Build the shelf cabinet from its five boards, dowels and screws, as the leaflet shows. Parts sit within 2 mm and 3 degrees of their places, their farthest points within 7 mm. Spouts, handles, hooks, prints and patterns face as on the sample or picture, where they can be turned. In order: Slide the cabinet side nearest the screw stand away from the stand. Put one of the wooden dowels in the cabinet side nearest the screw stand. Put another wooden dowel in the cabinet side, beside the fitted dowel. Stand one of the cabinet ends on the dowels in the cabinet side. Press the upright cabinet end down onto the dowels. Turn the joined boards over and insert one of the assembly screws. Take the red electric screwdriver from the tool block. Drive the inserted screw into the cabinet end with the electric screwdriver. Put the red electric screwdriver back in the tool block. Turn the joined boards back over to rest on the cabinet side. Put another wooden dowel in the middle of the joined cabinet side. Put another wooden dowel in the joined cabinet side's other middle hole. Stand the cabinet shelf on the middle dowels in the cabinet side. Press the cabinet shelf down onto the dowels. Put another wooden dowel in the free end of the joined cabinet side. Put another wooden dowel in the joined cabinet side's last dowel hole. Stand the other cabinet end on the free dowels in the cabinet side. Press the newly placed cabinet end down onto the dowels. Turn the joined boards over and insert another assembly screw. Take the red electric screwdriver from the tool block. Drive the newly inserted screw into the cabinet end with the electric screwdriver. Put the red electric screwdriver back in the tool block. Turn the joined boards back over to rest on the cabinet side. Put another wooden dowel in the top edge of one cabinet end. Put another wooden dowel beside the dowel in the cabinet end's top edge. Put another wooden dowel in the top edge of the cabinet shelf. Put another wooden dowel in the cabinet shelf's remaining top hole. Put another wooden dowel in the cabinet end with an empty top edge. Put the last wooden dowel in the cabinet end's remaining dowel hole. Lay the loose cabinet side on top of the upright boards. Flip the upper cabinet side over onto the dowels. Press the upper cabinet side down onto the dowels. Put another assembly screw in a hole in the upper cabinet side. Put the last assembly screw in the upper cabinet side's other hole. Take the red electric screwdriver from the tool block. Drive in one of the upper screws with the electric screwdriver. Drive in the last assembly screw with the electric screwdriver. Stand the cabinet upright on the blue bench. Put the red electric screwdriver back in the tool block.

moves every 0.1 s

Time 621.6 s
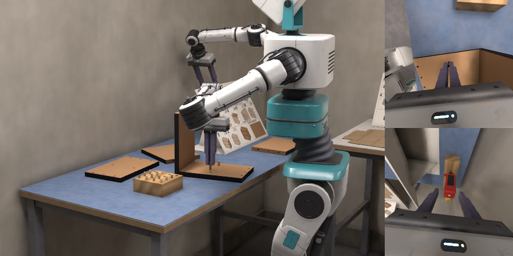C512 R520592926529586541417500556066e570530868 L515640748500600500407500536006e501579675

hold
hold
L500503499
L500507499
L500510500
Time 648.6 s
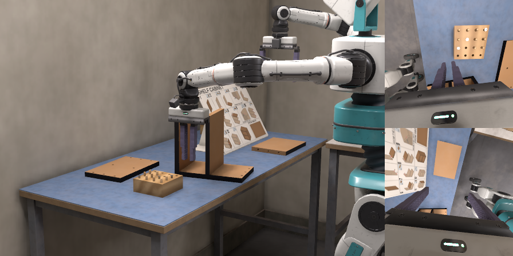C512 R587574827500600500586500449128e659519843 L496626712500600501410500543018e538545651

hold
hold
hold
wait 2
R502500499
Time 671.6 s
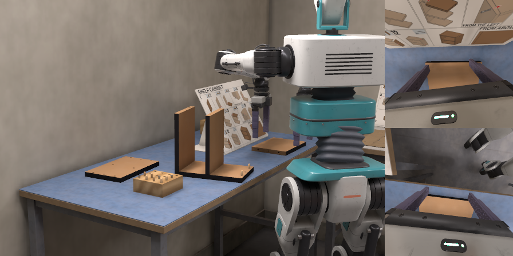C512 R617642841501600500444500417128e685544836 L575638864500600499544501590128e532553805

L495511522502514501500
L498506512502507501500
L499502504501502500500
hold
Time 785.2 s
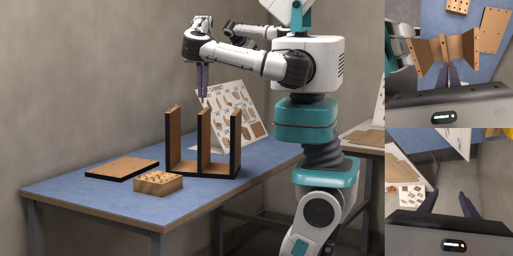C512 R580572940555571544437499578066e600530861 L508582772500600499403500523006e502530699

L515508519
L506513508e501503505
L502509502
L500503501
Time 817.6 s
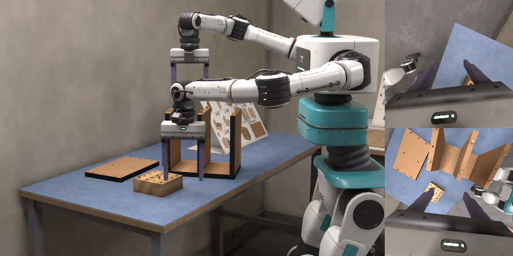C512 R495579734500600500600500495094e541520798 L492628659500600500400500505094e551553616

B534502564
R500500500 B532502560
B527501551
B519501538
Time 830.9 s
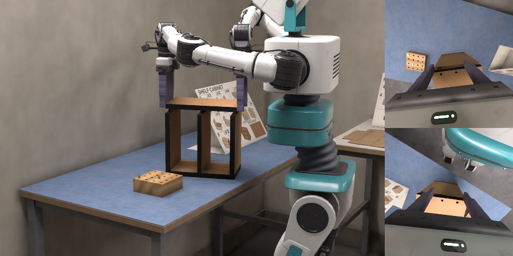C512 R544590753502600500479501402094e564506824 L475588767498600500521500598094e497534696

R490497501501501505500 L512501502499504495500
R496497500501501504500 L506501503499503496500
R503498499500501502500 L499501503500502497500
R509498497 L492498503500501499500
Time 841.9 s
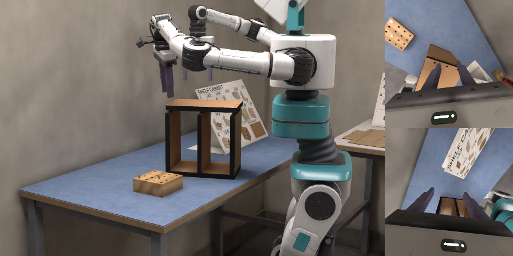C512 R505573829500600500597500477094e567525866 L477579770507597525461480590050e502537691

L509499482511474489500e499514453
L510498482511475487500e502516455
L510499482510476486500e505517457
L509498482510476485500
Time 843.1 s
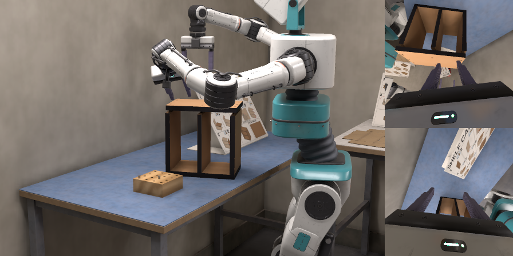C512 R505573829500600500597500477094e567525866 L489577746518562577403524504050e518556638

L512502488508485476500
L514505491509486475500
L516507494508487474500
L517509496508488474500
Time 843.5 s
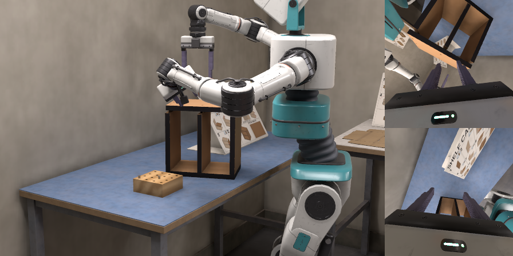C512 R505573829500600500597500477094e567525866 L496579742521544588420560489050e529560627

L518510497508489473500
L518511497508491473500
L518511497508493473500
L518510497508494472500
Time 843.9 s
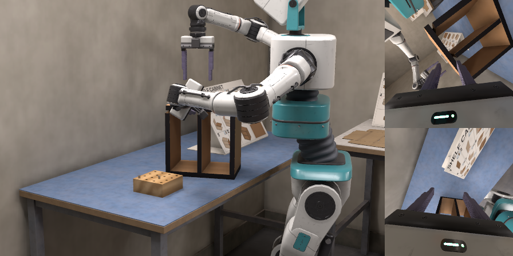C512 R505573829500600500597500477094e567525866 L503583741522526594449585489050e538563621

L518510497508495472500
L516510497507496473500e514513496
L514509497506497475500e515516497
L511506498505498482500e512512498
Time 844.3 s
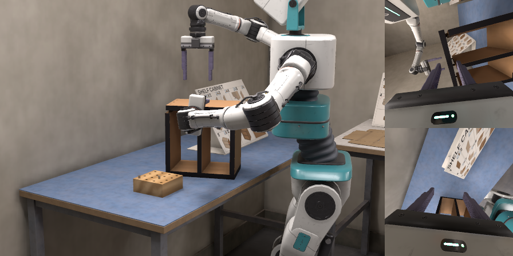C512 R505573829500600500597500477094e567525866 L510587740522506597489599497050e544569619

L508504498503499488500e509509499
L504502499502499494500
hold
hold
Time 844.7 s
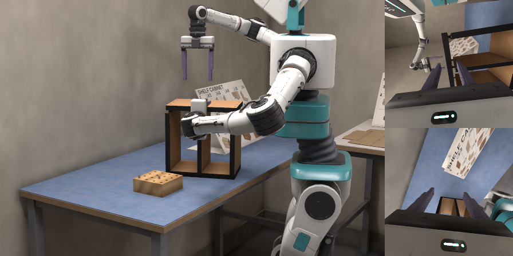C512 R505573829500600500597500477094e567525866 L512588739521500598500600500050e547571619

L502500508500502500500
L503501517500503500500e494518510
L504501524e495525514
L506500528e496527516
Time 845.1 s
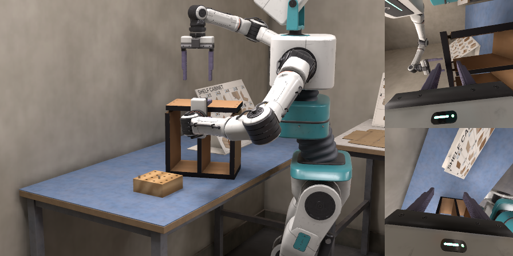C512 R504573829500600500597500477094e567525866 L514589747523500597500600500050e545578623

L507499532e495527518
L508500533e494526521
L507500534e491521521
L507500533
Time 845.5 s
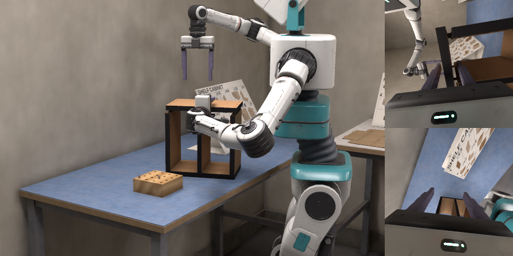C512 R505573829500600500597500477094e567525866 L517588762523500597500600500050e542589632

L506500527
L505500520499500500460
L503500511499500500460
L501500503500500500460
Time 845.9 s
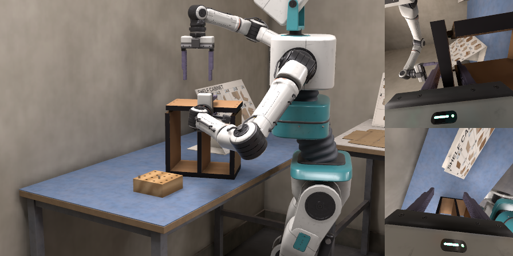C512 R505573829500600500597500477094e567525866 L519588770523500597500600500049e538592637

L500500500
L500500500500500500460
hold
L500498500
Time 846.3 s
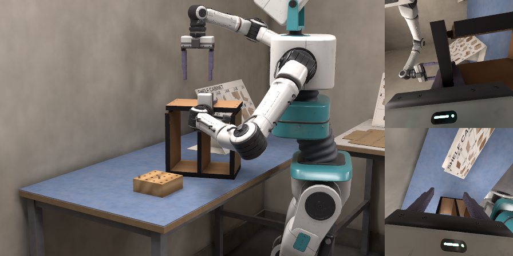C512 R504573829500600500597500477094e567525866 L519588770523501597500600500018e538592637

L499490500501500503500
L498479500502500508500
L497467501505500521500
L495461502508500533500
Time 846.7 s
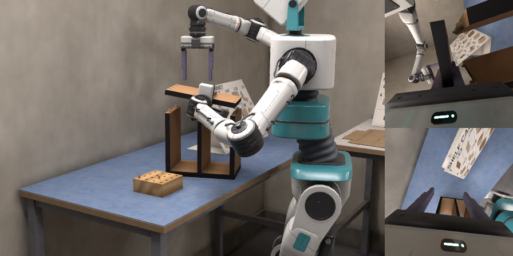C512 R504573829500600500597500477094e567525866 L518580770523501597484599503018e536590637

L494463502510500540500e490497507
L492469502511500542500e492500508
L492475501510500542500
L492479502510499542500
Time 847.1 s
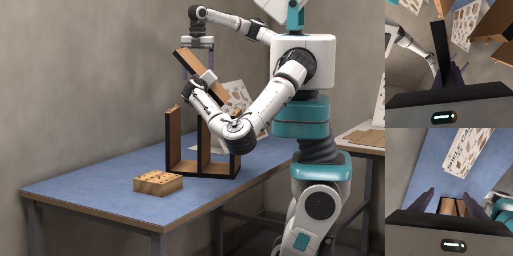C512 R504573829500600500597500477094e567525866 L515566771523501597424562518018e532590641

L493484502510499542500
L493489502510500542500
L492493502510500542500e499510513
L492497502510499542500e500510512
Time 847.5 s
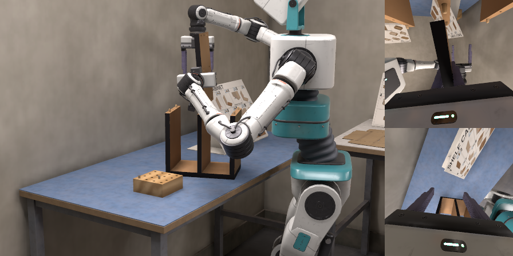C512 R504573829500600500597500477094e567525866 L512562771523501597403508523018e531594647

L493502502510499542500e503512512
L492507502510499542500e505514513
L492512502510500542500e507515514
L493517502510500542500e510516514
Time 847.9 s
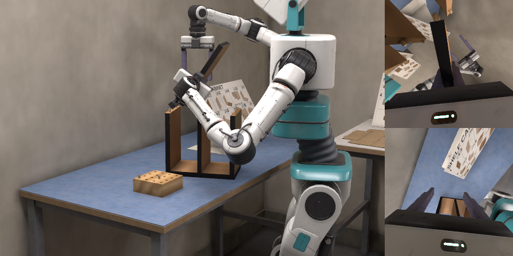C512 R504573829500600500597500477094e567525866 L508566772523500597424437518018e533600653

L493521502510499543500e512516513
L493524502509499542500
L493528502509499539500
L494531502508499535500
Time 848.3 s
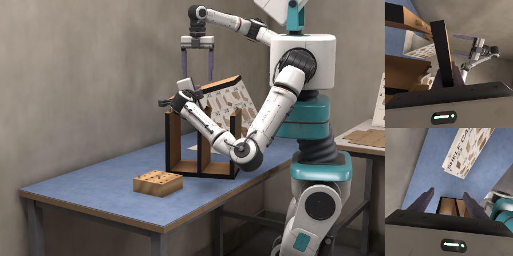C512 R504573829500600500597500477094e567525866 L505578773522499598476403505018e539607659

L496527501506500527500
L498520501504500518500
L499510501502500508500
L499503500500500502500
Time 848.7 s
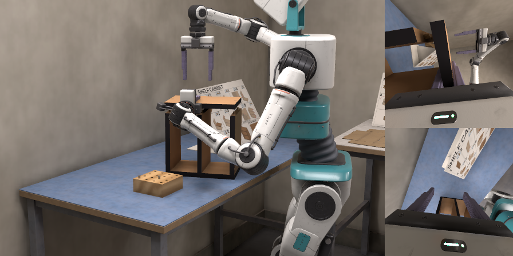C512 R504573829500600500597500477094e567525866 L504585774522499598499400500018e543611663

hold
hold
L501501499
L502504497500500500500
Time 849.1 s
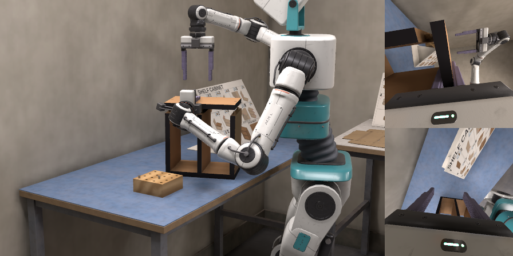C512 R504573829500600500597500477094e567525866 L504586773522500598500400500018e543611662

L502507497
L501508498500500500500
L500508500
L500509500
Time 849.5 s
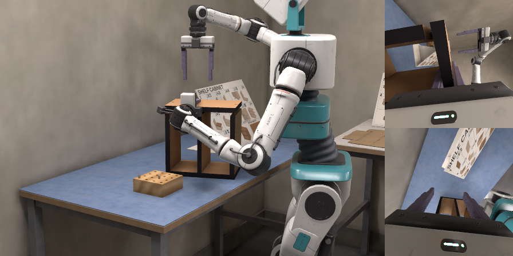C512 R505573829500600500597500477094e567525866 L504588773522500598500400500018e545612662

L500513500
L500516500
hold
hold
hold
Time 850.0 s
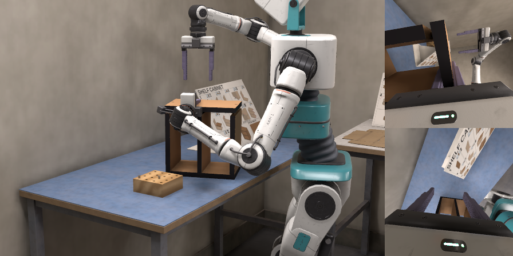C512 R505573829500600500597500477094e567525866 L504589773522500598500400500018e545612662

L500509500
L500502500e501499497
L500495500
L500489500
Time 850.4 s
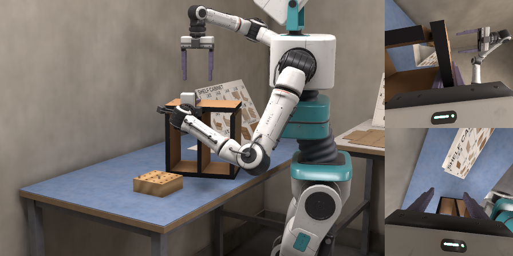C512 R504573829500600500597500477094e567525866 L504588773522500598500400500018e544611661

L500488500
hold
hold
hold
L501503500
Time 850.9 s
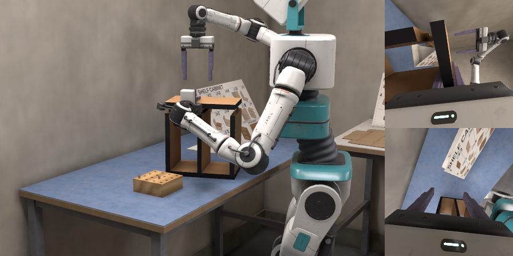C512 R504573829500600500597500477094e567525866 L504585772522500598500400500018e543611661

L501506501
L500507501500499499500
L500507500
L500507500
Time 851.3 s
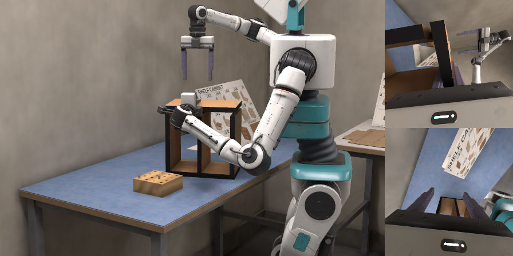C512 R504573829500600500597500477094e567525866 L504589773521500598500400500018e545612661

L500509500
L500511499
L500514499
L500512499
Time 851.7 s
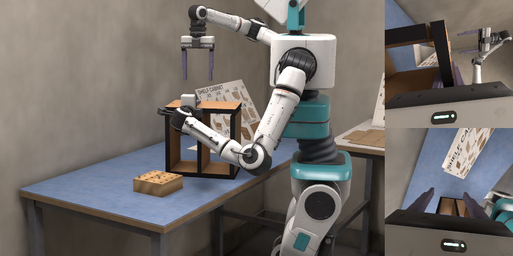C512 R505573829500600500597500477094e567525866 L504590773521500598500400500018e545612662

hold
hold
R496501491500500500460 L500505499
R492503479500500500460 L500499499500500500532
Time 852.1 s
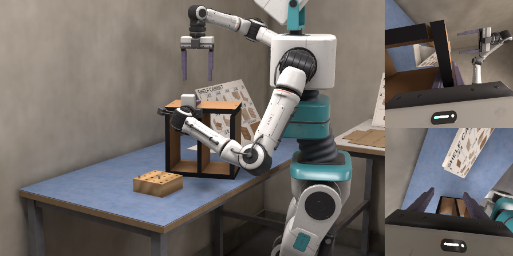C512 R504573826500600500597500477094e566525865 L504590773521500598500400500018e545612662

R487504465500500500460 L500498499
R485505455 L500498498
R483506448500500500460e470494471 L498498490
R482507446500500500460e469494466 L496500479
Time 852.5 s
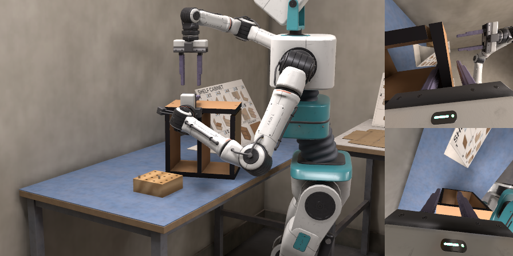C512 R497576806501600501597500477052e554523855 L503589770521500598500400500050e546612661

R481507445500500501460e470496463 L493501467
R481508445499500501460e471499461 L491500457
R482507447e474500459 L490500453
R483507450e478501459 L490500456
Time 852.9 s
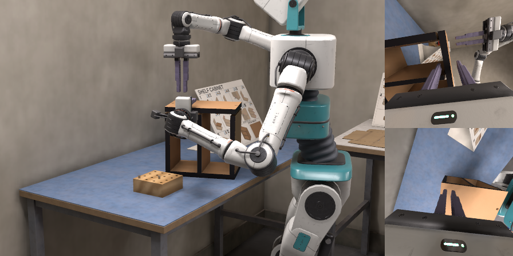C512 R488579782500600500597500477014e541522838 L499589751521500598500400500050e548609651

R487507461e484502467 L493500467
R491508474 L495500479
R495513487 L498500490
R498517495
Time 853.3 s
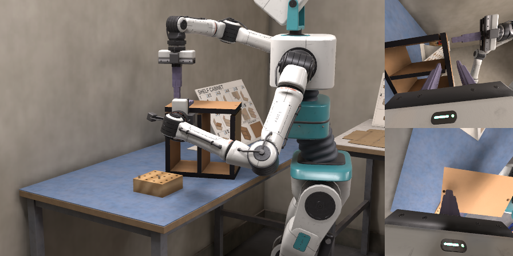C512 R485584772500600500597500477000e535524827 L497589743521500598500400500050e550607647

R499516499
R500514501
R500512501
R501515500
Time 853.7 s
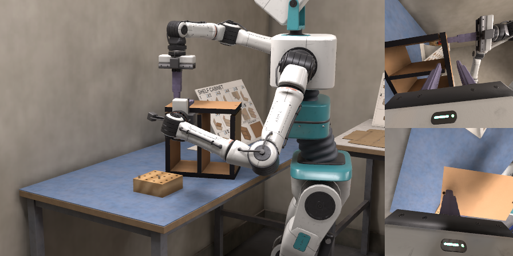C512 R485588771499600500597501477000e535526827 L498588743521500598500400500050e550607647

R501520500
R501523500
R501523500
hold
L497501500
